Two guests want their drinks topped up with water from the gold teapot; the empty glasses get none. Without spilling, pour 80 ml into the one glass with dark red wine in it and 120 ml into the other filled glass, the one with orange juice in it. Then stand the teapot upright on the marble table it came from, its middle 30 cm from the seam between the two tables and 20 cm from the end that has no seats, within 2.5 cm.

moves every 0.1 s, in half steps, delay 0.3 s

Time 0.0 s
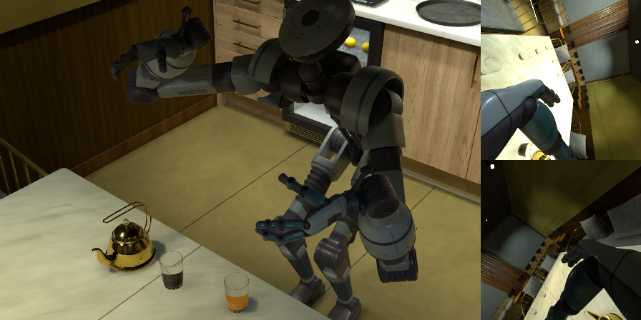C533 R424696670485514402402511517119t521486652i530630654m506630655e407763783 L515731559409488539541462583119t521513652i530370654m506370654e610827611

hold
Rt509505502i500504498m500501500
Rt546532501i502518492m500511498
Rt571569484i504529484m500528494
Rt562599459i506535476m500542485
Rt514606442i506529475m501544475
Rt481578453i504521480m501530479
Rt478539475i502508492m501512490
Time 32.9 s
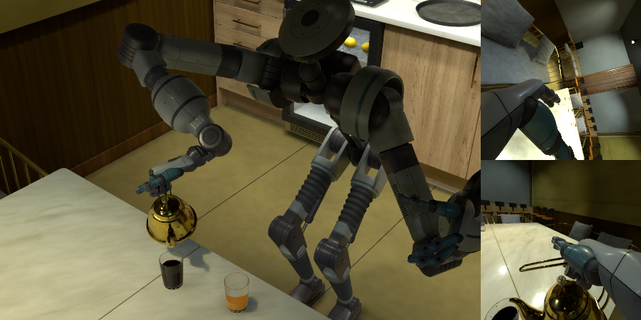C533 R436783624476587457403478510000t584617599i533558573m507555567e415704732 L591731533401488491496462592119t521513652i530370654m506370654e642828621

hold
hold
hold
hold
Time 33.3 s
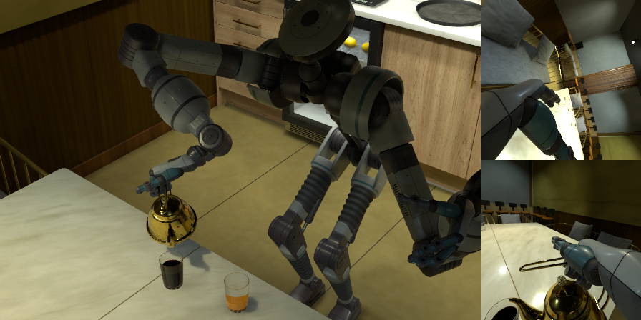C533 R436783624476587457403478510000t584617599i533558573m507555567e415704732 L591731533401488491496462592119t521513652i530370654m506370654e642828621

hold
hold
hold
hold
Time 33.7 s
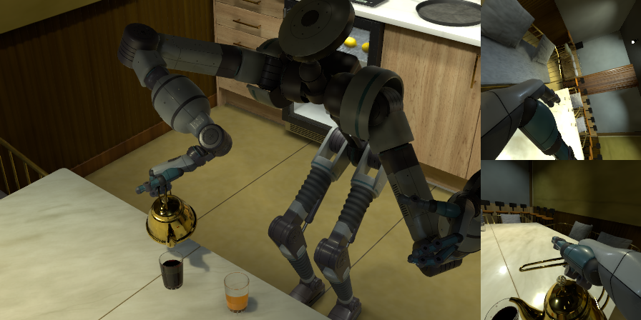C533 R436783624476587457403478510000t584617599i533558573m507555567e415704732 L591731533401488491496462592119t521513652i530370654m506370654e642828621

hold
hold
hold
hold
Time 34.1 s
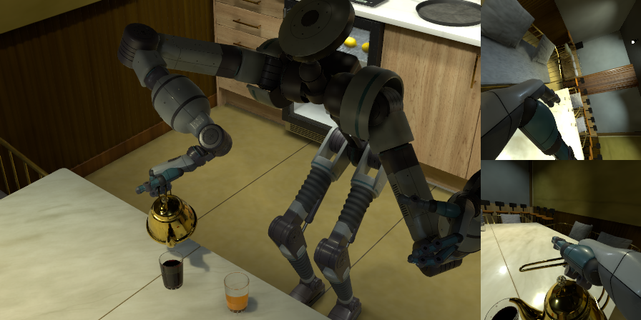C533 R436783624476587457403478510000t584617599i533558573m507555567e415704732 L591731533401488491496462592119t521513652i530370654m506370654e642828621

hold
hold
hold
hold
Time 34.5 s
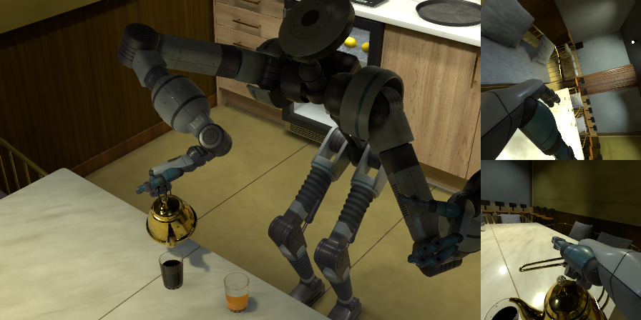C533 R436783624476587457403478510000t584617599i533558573m507555567e415704732 L591731533401488491496462592119t521513652i530370654m506370654e642828621

R502494500504500500500
R502494498508500501500
R504492496512498499500
R504492496514498499500
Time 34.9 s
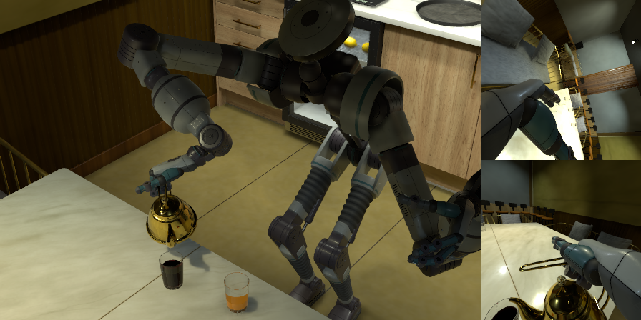C533 R436783624476587457403478510000t584617599i533558573m507555567e415703732 L591731533401488491496462592119t521513652i530370654m506370654e642828621

R502492496516498501500
R502492496516500501500
R504492494516500501500
R504494494516498499500
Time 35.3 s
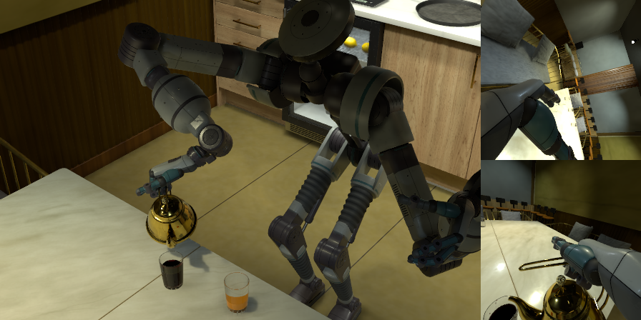C533 R437783623476590464403477507000t584617599i533558573m507555567e417702729 L591731533401488491496462592119t521513652i530370654m506370654e642828621

R504494496516498499500
R502492496516498501500
R504492496516498501500
R502492494514500501500
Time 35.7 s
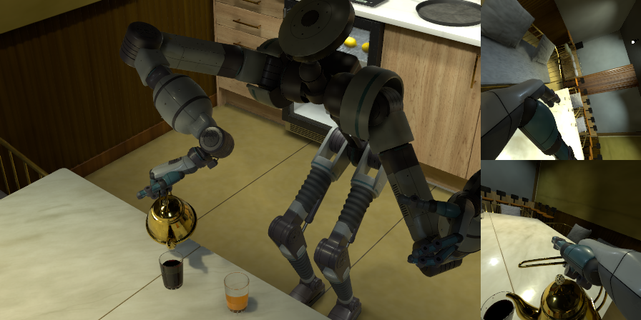C533 R437783622475593473403475504000t584617599i533558574m507555567e419700725 L591731533401488491496462592119t521513652i530370654m506370654e642828621

R502490494512500501500
R502490496512500501500
R502488496512500499500
R502490496512500499500
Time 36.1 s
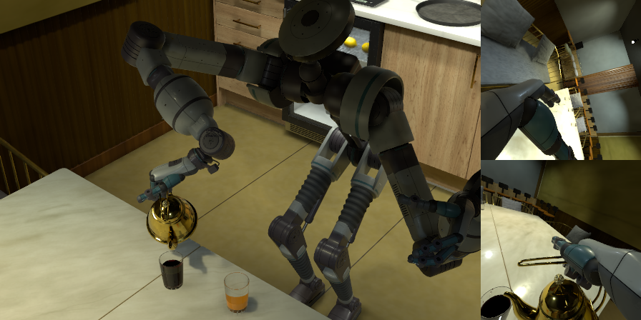C533 R437783621473595482404473501000t584617599i533558574m507555567e421698721 L591731533401488491496462592119t521513652i530370654m506370654e642828621

R502490496512500501500
R502490496512500501500
R502490496508500501500
R502492498506500498500
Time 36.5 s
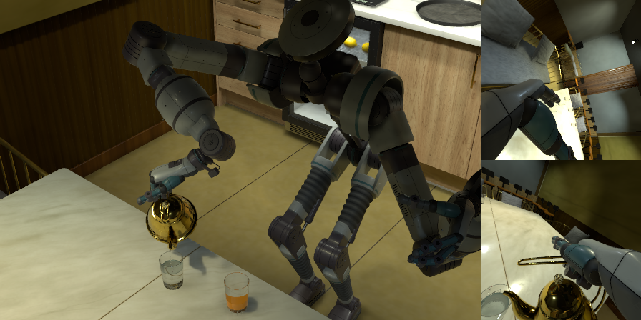C533 R437782621473596491404472499000t584618598i533558574m507555567e423697718 L591731533401488491496462592119t521513652i530370654m506370654e642828621

R502494500
hold
R501496508490500499500
R501498514478500497500e484504533
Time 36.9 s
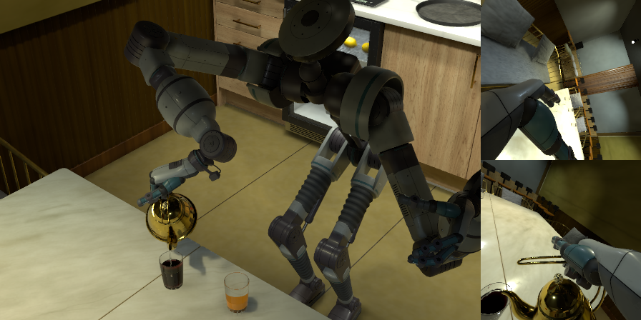C533 R437781620472596495404472498000t585618598i533558574m507555568e424696717 L591731533401488491496462592119t521513652i530370654m506370654e642828621

R499502520470500496500e475512546
R497502520468500496500e473520548
R497504518466502494500e473526548
R497502514466502494500e477522545
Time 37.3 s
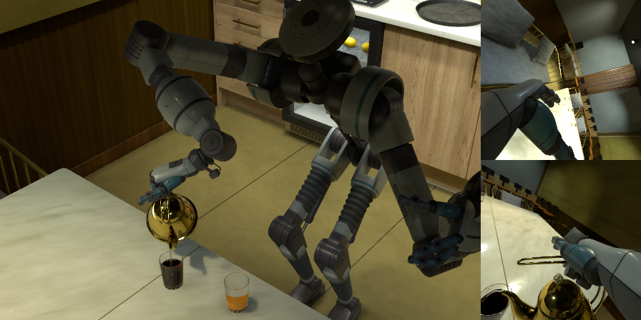C533 R437782621473595485404473500000t585618598i533558574m507555568e421697722 L591731533401488491496462592119t521513652i530370654m506370654e642828621

R497500510472502494500e484520533
R497498508480502497500e486518525
R500496506488502497500e495510512
hold
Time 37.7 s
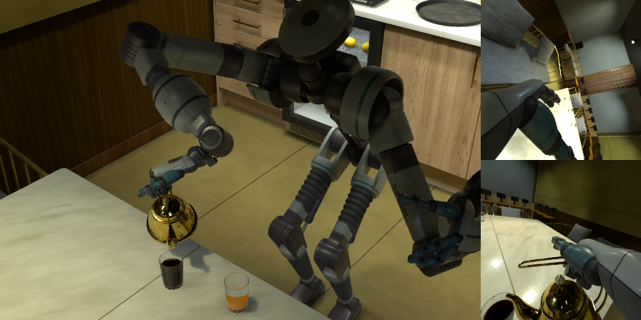C533 R437783623476590463403477507000t584617598i533558573m507555567e416702730 L591731533401488491496462592119t521513652i530370654m506370654e642828621

hold
R502494500502500498500
hold
R500494502
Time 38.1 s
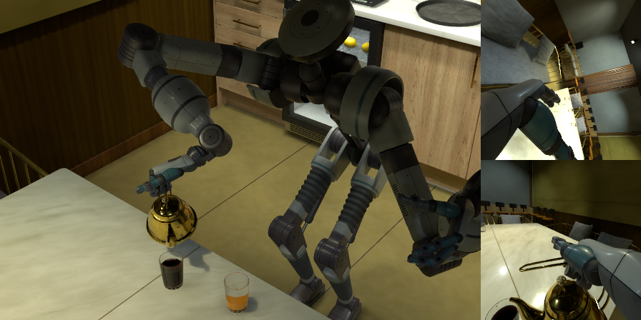C533 R436783624476587456403478510000t584617599i533558573m507555567e415703732 L591731533401488491496462592119t521513652i530370654m506370654e642828621

hold
hold
hold
R502490506500500498500
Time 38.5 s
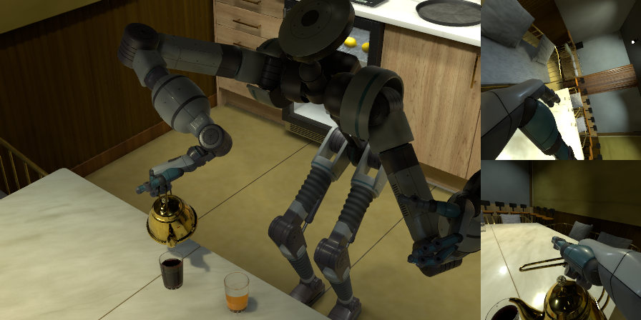C533 R436783624476587457403478510000t584617599i533558573m507555567e415703732 L591731533401488491496462592119t521513652i530370654m506370654e642828621

R499484510496500498500
R497476516494502498500
R499472518492502497500
R507470517492502497500
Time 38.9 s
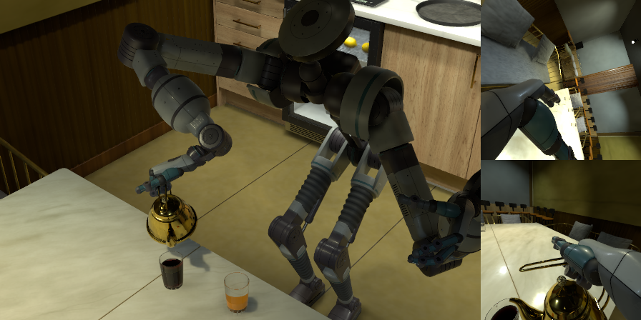C533 R436782624476586456403479511000t584617599i533558573m507555567e415703734 L591731533401488491496462592119t521513652i530370654m506370654e642828621

R515470511492502497500
R526470504492502497500
R536472498492502497500
R549478489494502498500e514486467
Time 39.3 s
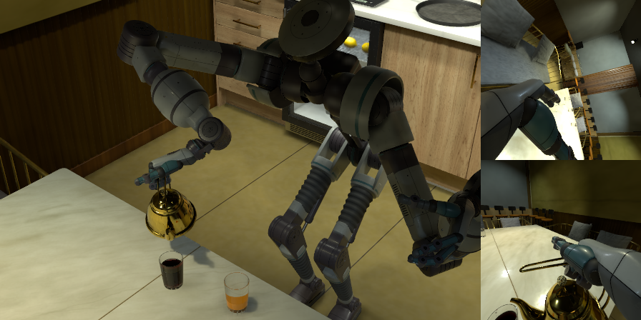C533 R437778627477584451403480513000t584617599i533558573m507555567e414702738 L591731534401488491496462592119t521513652i530370654m506370654e642828621

R560484478e522486445
R571492465e529488426
R579500457502498498500e536492414
R583500455e542494409
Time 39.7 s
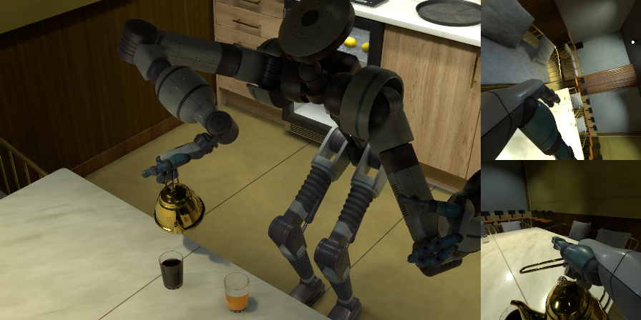C533 R446773625476581446403482515000t584617599i533558573m507555567e416700732 L591731534401488491496462592119t521513652i530370654m506370654e642828621

R583498455502498498500e544496411
R579500459504498498500e546498417
R571502461504498498500e543500427
R561502464506498498500e540502437
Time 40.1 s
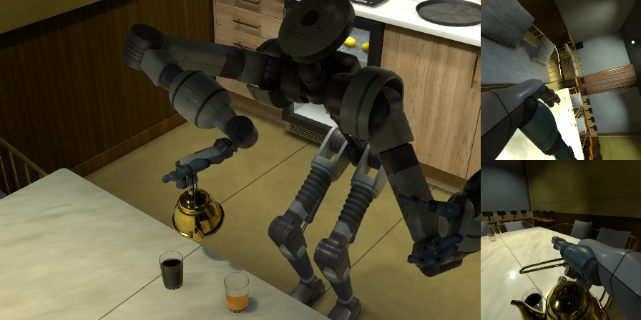C533 R460774617477581447403482515000t584617599i533558573m507555567e424699714 L591731533401488491496462592119t521513652i530370654m506370654e642828621

R552502467508496499500e540500445
R542502475510496501500
R531504480510496501500
R523504484512496499500
